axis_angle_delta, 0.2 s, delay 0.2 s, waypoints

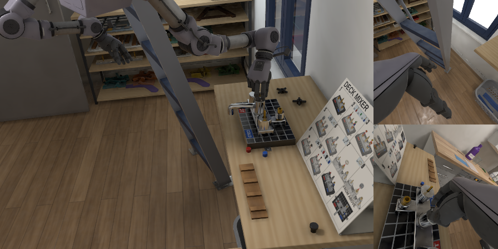R 450 -318 145, 0 -1 -100, -88 -47 0, 18, tips 21 32 123, 22 62 124, 5 68 125, -12 41 58, -27 39 53. L 159 247 218, 9 -54 -84, -70 -63 33, 96, tips 15 12 123, 26 -105 124, 5 -106 125, -16 -106 122, -40 -102 103. Base. Camera -455 -1182 867, 44 70 -56, 81 -59 -10

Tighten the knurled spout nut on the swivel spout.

right position: -0.1 0.9 -0.1; rotation: 0.07 -0.01 1.00 8.8; gripper: 4.7; thumb: -1.3 -2.3 0.0; index: 0.1 1.1 0.1; middle: 0.0 1.0 0.0; ring: 0.0 -0.1 0.4; little: 0.0 -0.1 0.3
left position: 0.0 0.3 0.0; rotation: 0.88 0.01 -0.47 0.6
base: 0.0 0.0 0.0
